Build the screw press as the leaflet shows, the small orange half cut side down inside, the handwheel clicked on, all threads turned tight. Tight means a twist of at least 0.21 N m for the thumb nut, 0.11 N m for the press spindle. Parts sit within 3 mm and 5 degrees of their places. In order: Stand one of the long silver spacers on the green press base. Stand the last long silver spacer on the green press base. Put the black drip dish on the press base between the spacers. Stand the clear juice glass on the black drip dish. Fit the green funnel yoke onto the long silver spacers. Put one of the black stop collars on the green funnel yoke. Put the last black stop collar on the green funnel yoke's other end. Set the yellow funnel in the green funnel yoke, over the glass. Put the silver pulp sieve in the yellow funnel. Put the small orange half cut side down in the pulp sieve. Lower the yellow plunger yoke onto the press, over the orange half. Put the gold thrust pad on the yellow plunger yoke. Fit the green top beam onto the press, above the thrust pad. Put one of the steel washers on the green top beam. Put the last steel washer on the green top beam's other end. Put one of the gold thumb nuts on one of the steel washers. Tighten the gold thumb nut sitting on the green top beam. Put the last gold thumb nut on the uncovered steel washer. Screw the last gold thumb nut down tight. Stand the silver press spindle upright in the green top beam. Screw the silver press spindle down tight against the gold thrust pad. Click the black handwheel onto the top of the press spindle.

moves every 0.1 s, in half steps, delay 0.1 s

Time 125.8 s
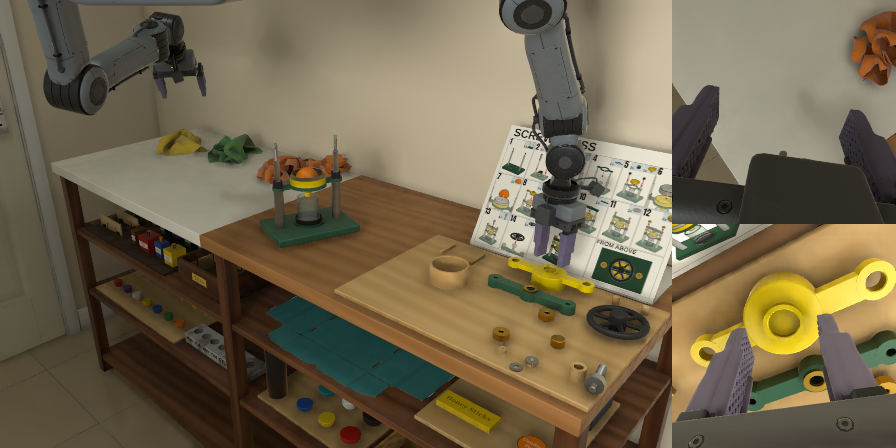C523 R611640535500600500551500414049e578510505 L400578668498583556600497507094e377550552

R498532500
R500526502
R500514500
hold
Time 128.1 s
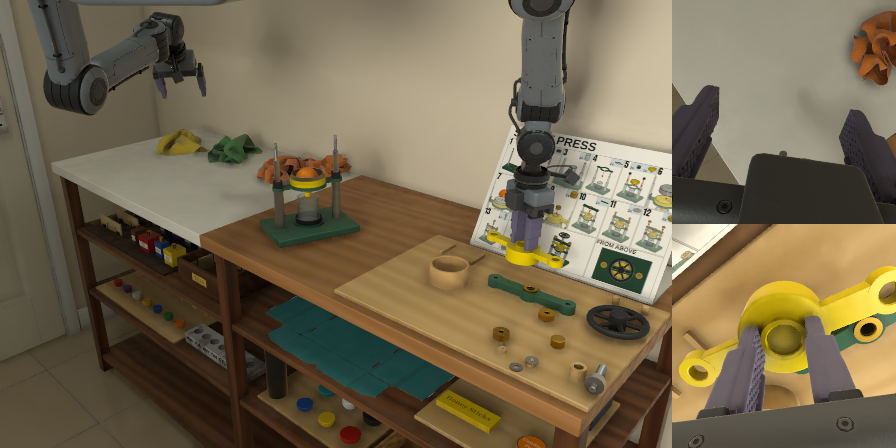C523 R594632545500600500531500405032e582502501 L400578668498583556600497507094e377550552

R413454553500538500500
R413454555500538502500
R415456551500538502500
R415456551500538500500
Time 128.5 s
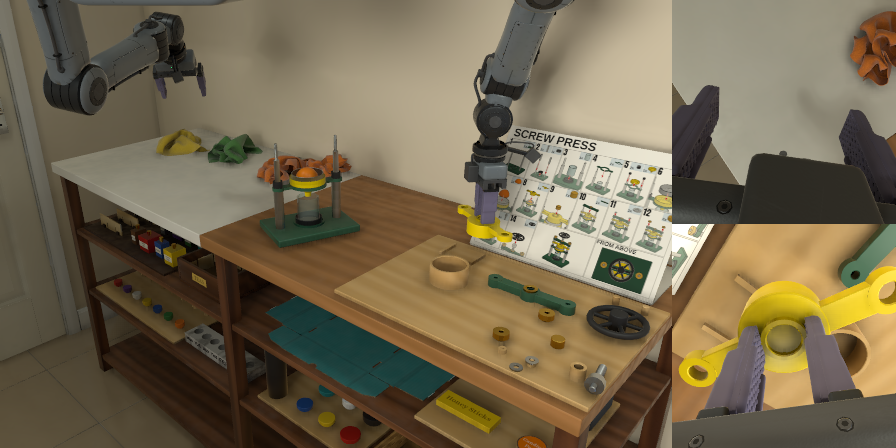C523 R575622557500600500502500400032e582501503 L400578668498583556600497507094e377550552

R417456549500538500500
R421456550500538502500
R421456548500538502500e490508537
R421454546500538500500e488508543
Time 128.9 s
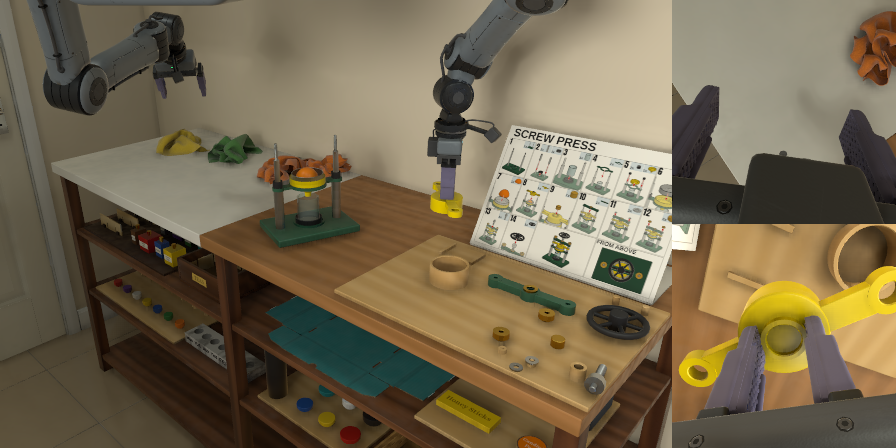C523 R557612567500600500473500404032e580503509 L400578668498583556600498507094e377550552

R423454548500538500500
R423454548500538500500
R421454546500540500500
R421452546500540502500e474506563
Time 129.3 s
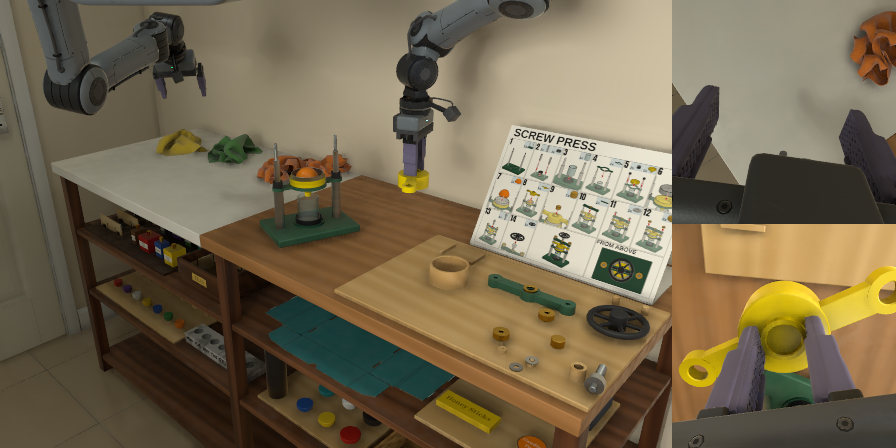C523 R540602578500600501446501416032e576506520 L400578668498583556600498507094e377550552

R421454546498538502500e474486577
R421452550500538500500e471472586
R417454551500538500500e465464590
R415458551500538500500e457460592
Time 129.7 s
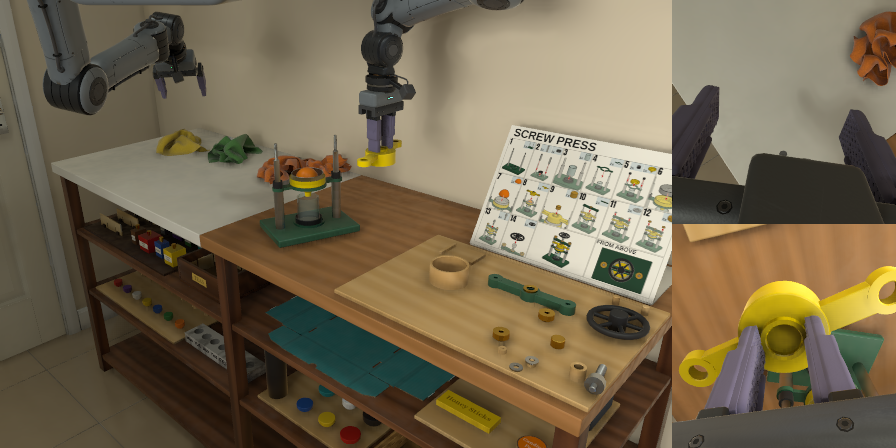C523 R522592588500600500424500435032e569501538 L400578668498583556600498507094e377550552

R413462555500538500500e447458593
R409468557500538500500e437456593
R408480559500538500500e425458588
R410492561500536500500e415460581
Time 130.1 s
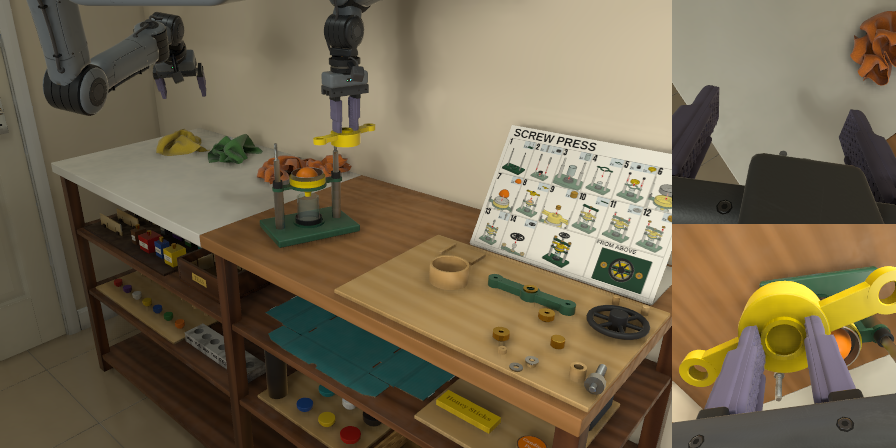C523 R502585600500600500408500460032e555492558 L400578668498583556600498507094e377550552

R414504561500532502500e410476569
R423512558500528500500e413498551
R441516543500520500500
R462518526502514500500
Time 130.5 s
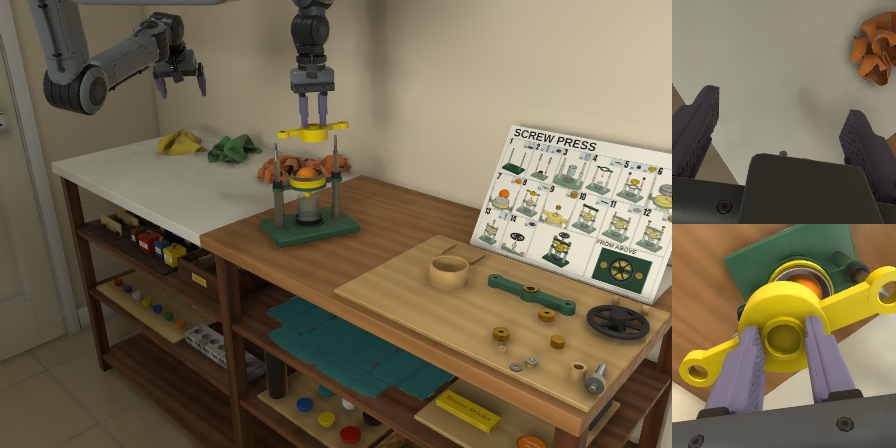C523 R485588612500600499402500480032e537490570 L400578668498583556600498507094e377550552

R485510513
hold
R500498500
hold
